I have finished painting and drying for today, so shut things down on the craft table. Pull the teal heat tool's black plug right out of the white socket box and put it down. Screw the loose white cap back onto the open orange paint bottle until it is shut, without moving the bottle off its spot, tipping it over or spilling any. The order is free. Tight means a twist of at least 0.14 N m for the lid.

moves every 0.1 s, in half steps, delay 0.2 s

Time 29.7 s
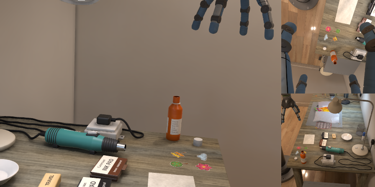C513 R552502438495600499421497561150t500414647i586500647m500586647r414500647e639471420

hold
R500502502t500506500i494500500m500494500r506500500
R501508504500502500500t500512500i489500500m500489500r511500500
R503516508500504500500t500511500i489500500m500489500r511500500
R504522509500506500500t500509499i490500499m500490499r510500499
R505528515500510498500t500506500i489500500m500489500r511500500
R505536517500512498500t500505500i489500500m500489500r511500500
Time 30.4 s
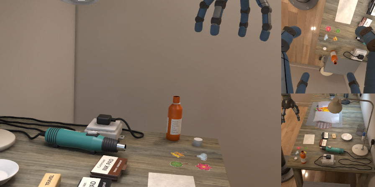C513 R552503439495600499421497562134t500425647i575500647m500575647r425500647e639471420

R506544521500512498500t500505500i488500500m500488500r512500500
R508550523500512500500t500507500i489500500m500489500r511500500
R507556527500514500500t500508500i489500500m500489500r511500500
R510560531500514500500t500508500i488500500m500488500r512500500
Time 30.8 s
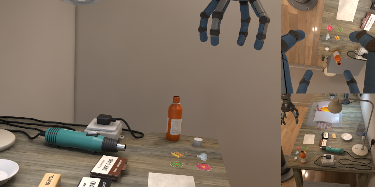C513 R553509442496600499426497567113t500433647i562500647m500562647r438500647e641473422

R508562531500514498500t500509500i488500500m500488500r512500500
R510564531500512498500t500509500i488500500m500488500r512500500
R508564531500512498500t500509500i488500500m500488500r512500500
R510564533500512500500t500511500i488500500m500488500r512500500
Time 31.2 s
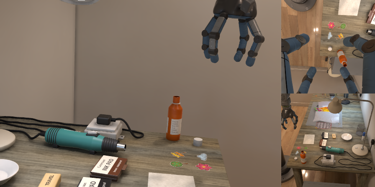C513 R555521447497600499432498574086t500444647i547500647m500547647r453500647e643478424

R508564531500514500500t500512500i487500500m500487500r513500500
R508564533500514500500t500512500i494500500m500494500r506500500
R504564534500514498500t500513500i494500500m500494500r506500500
R504564534502512498500t500512500
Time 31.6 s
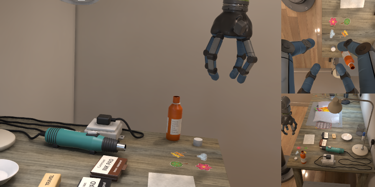C513 R556533453497600500438499579058t500458647i532500647m500532647r468500647e645482427

R502564532502512498500t500510497i483500494m500483494r517500494
R500564535502512500500t500502500i499500500m500499500r501500500
R498564533500514500500t500501501e490522512
R496562535500514500500t500500501e488522510
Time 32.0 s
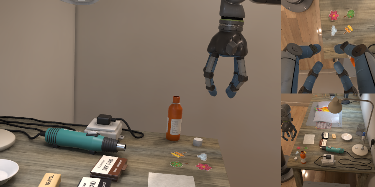C513 R557543458498600500444499583038t500471646i526500646m500526646r474500646e644485429

R494562534500514500500
R492562536500512500500i501500500m500501500r499500500
R492560534500512498500
R491556532500512498500
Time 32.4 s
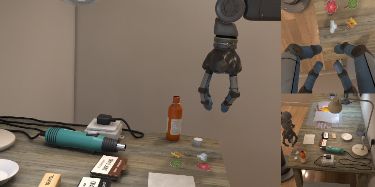C513 R556556465499600500452499588039t500472646i528500647m500528647r472500647e642491432

R491548528502514498500
R490542526502514500500
R489534520500512500500
R491530518500510500500
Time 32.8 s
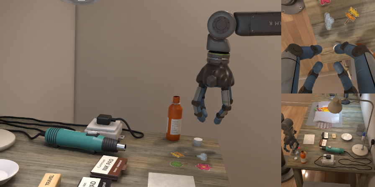C513 R555565470500600500458500591039t500472646i528500647m500528647r472500647e638495433

R492522514500508500500e484506503
R496516511500506500500e486496499
R497510507500504500500
hold
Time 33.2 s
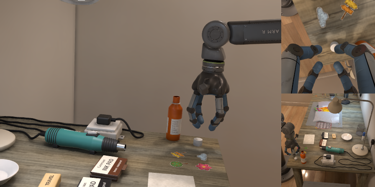C513 R553570474500600500465500594039t500472646i528500647m500528647r472500647e635498435

hold
hold
R492514503503500506500
R487528504506500513500e512498500
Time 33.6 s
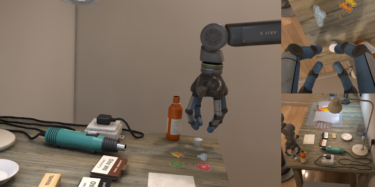C513 R553571475500600500466500594039t500472646i528500647m500528647r472500647e634497434

R485548507509500519500e518496499
R489552506510500521500e524498498
R492550503
R496540501503500508500
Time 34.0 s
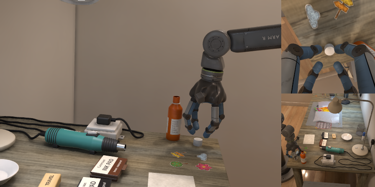C513 R551577476492600504467494594039t500472646i528500647m500528647r472500647e636497434

hold
R500510500
hold
hold
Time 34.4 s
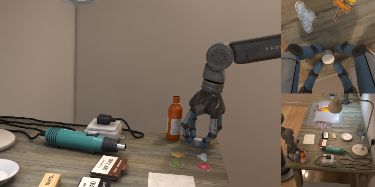C513 R550583476488599506467490594039t500472646i528500647m500528647r472500647e638499435

Rt500505500i495500500m500495500r505500500
hold
Rt500501500i499500500m500499500r501500500
Rt500508496i486500494m500486494r514500494
R502502500497500492500t500501500i498500500m500498500r502500500
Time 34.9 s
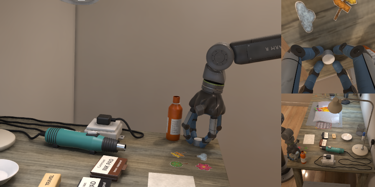C513 R550583476488599506467490594032t500477646i524500647m500524647r476500647e638499435

R502504500490500479500t500507498i490500496m500490496r510500496
R502504500487500474500t500512495i482500491m500483491r518500491
Rt500512494i481500490m500482490r518500490
Rt500507496i488500494m500489494r512500494
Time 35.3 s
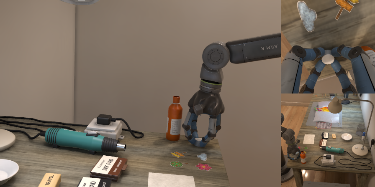C513 R550584476497600502466497594021t500481645i518500644m500518644r482500645e632500435

Rt500504498i493500497m500494498r507501497
Rt500502499i496500498m500497499r505501498
Rr504501498
Rt500506497i491499496m500491496r510501495
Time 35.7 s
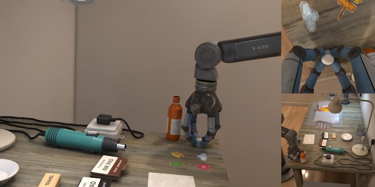C513 R550584476500600500466500594021t500481645i518500644m500518644r482499645e630501435

Rt500511495i485499493m500485493r516501492
Ri484499492m500485492r516501491
hold
Rt500510495r516501492
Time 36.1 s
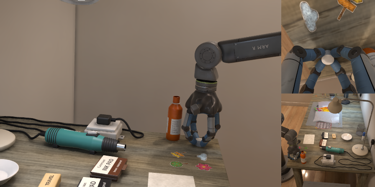C513 R551584476500600500466500594020t500481645i518500644m500517644r482500644e630501435

Rm499486493
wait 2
R498486500
R496468501502498500500
R492438501507496505500
